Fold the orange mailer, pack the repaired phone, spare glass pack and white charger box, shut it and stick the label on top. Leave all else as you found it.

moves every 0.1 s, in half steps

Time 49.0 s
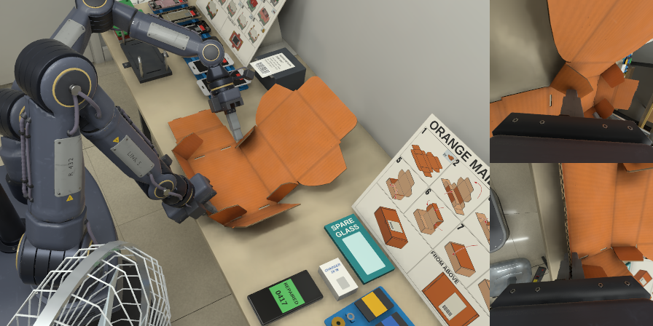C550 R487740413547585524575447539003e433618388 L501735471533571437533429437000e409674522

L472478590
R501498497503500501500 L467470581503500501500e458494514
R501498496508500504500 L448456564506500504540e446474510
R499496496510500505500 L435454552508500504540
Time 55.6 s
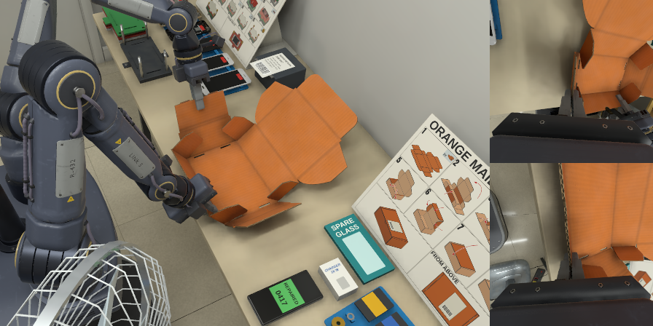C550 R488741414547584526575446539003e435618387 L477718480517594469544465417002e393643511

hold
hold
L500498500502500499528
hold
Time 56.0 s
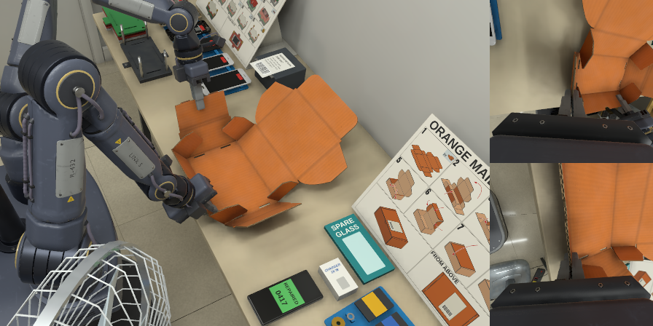C550 R488741414547584526575446539003e434618387 L477718480516594469543465417002e393643512

hold
hold
hold
hold
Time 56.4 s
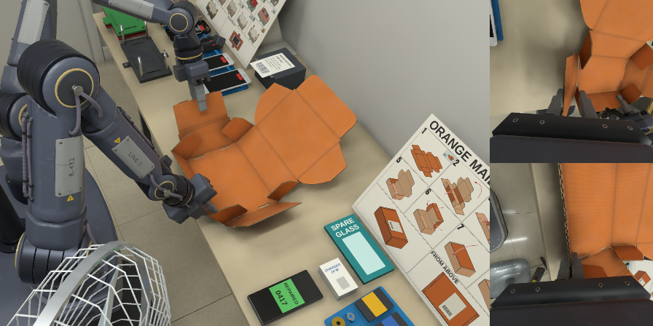C550 R488741414547584525575446539003e434618388 L477718480516594470544466417030e393643511

L497494499500500500500
L492476513495502498500
L489458529492506494500
L494456525503526497500
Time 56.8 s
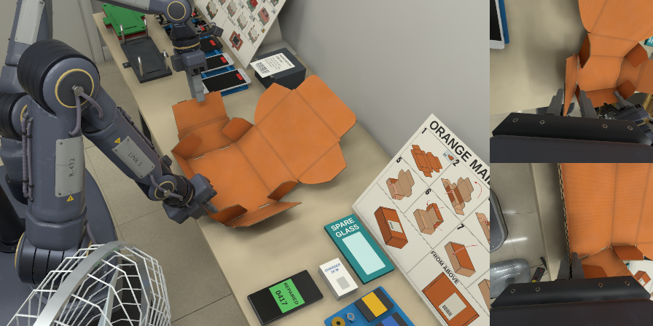C550 R488741414547584525575446539003e434618388 L476713483518593467541462417030e389643512

R499502496499500503500 L503464509520546502536
R501502497495500510500 L514470493528554503500
R504502499491500516500 L520476485531554504500e558504484
R504502501489500518500 L526478483533554503500e563506480
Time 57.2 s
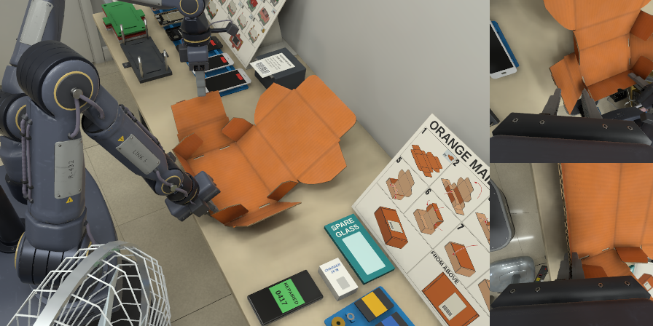C550 R488740414541589522578454542003e434618386 L479706483504598482503482402047e398643510

R504502501489502518500 L530482483532556502500
R505502502491502518500 L531492485528556501500
R505502502491500518500 L534502488522556501500
R505502502490500520500 L538516489513560500500
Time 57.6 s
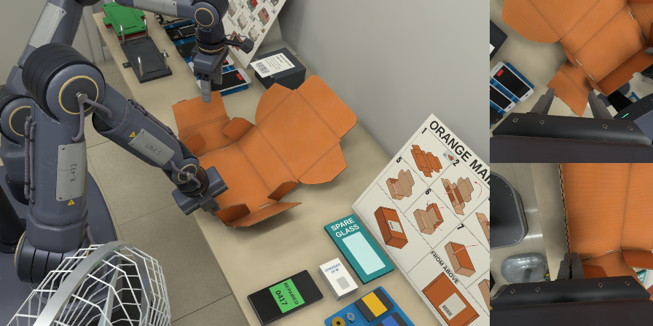C550 R489740414529595515584468544003e437618385 L486705481500600500461500408066e410644505

R505502502490500520500 L545528491504562499500
R503502501492500520500 L548536492500562500500e551546501
R503502501491500518500e524510513 L552538491500564500500e554550498
R503504501492500520500 L554542490500564500500e554550492
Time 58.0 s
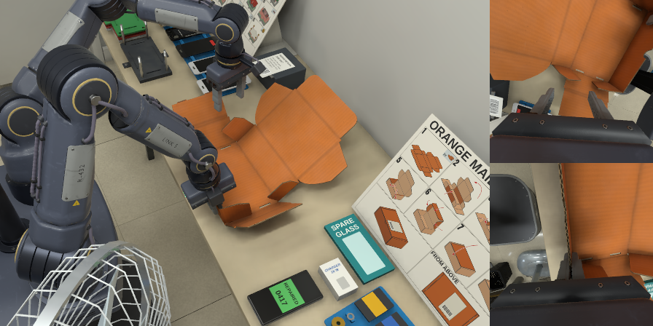C550 R490740415517598508587481546003e441619385 L496712479499600500428499431066e422653504

R503504501492500520500 L549538489499558498500e549544487
R504504501491500518500 L530524494499536498500
R504504501493500517500 L509506497501512497500
R503504501496500512500
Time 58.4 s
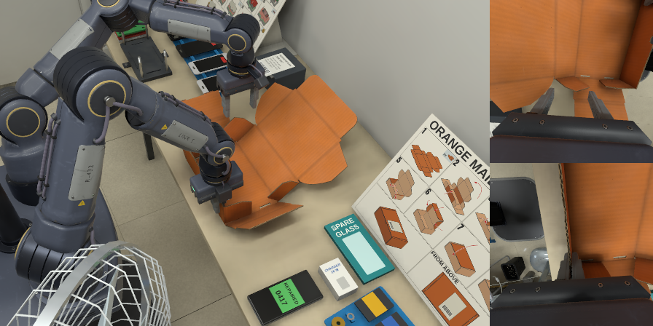C550 R491740415502600501588498547003e446621387 L503718478500600500411500454066e428659502

R500504500
L497498499500500500500
hold
L498502501
L498520501
